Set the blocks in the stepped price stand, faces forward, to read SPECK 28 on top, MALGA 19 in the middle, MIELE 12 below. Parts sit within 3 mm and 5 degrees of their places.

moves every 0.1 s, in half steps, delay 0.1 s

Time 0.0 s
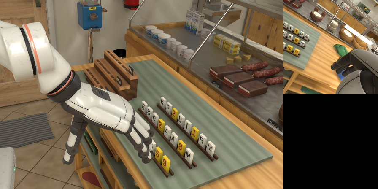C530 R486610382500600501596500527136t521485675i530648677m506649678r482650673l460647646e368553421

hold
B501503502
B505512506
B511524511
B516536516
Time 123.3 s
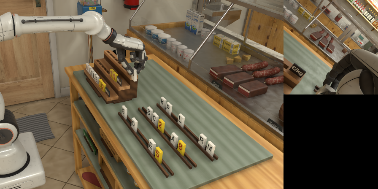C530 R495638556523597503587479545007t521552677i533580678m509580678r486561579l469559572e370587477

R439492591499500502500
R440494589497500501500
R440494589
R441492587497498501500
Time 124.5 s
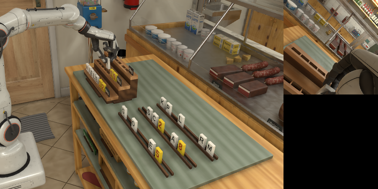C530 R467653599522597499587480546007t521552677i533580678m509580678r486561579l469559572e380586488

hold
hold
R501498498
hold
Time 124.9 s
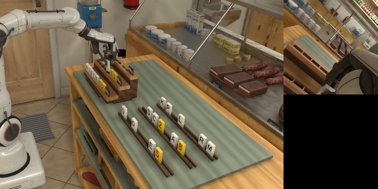C530 R467653599522598500587480546007t521552677i533580678m509580678r486561579l469559572e380586488

R502500496499498502500
R503502493501496503500
R503504493501496503500
R501506494
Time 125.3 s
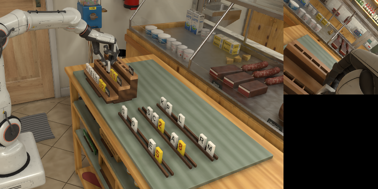C530 R468654598520598500586482548007t521552677i533580678m509580678r486561579l469559572e380586487

R502506496
R501506498t500518493
R498506499502500501500
R497504501
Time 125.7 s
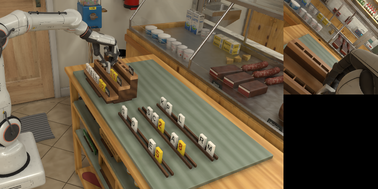C530 R468656599520598501586482548007t521552676i533580678m509579678r486561579l469559572e380586487

R500502496507500503500
R505506489516500508500
R507506486516500508500
hold
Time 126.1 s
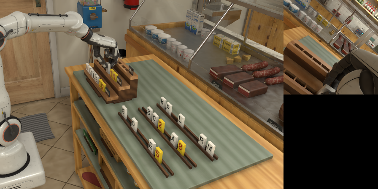C530 R468657597516598509587482546007t521552676i533580677m509579678r486561579l469559572e379586484

hold
hold
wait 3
R500500496
hold
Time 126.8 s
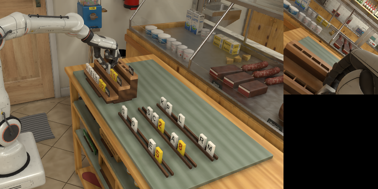C530 R468657597516598510587481546007t521552676i533580677m509579678r486561579l469559572e379586484

hold
hold
R499506497502500501500
R499512497503502499500
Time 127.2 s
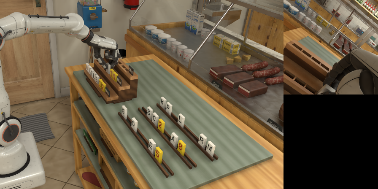C530 R468658597516598510587481546007t521552676i533580677m509579678r486561579l469559572e378586484

R499512497
R498508499t501514496i499495498m499494497
Rt500505499i500498499m500498499
R497500496t500499500i500501500m500501500
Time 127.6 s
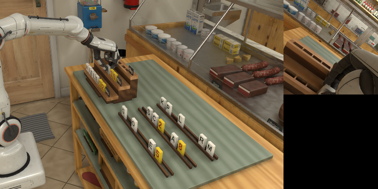C530 R468660597517598511587480545008t521551676i533580677m509580678r486561579l469559572e378586484

Rt500499500i500501500m500501500
R499500497t500498500i500502500m500502500
Rt500498500i500502500m500502500
Rt500497500i500503500m500503500
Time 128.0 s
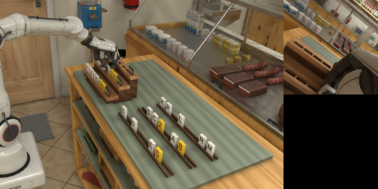C530 R468660597516598511587481545013t520548676i534583678m509583678r486561579l469559572e378586484

Rt500498500m500504500r500499502l500499502
Ri500502500l501497504
Rt501500500m500504500r500499502
Rr500499502l501499503
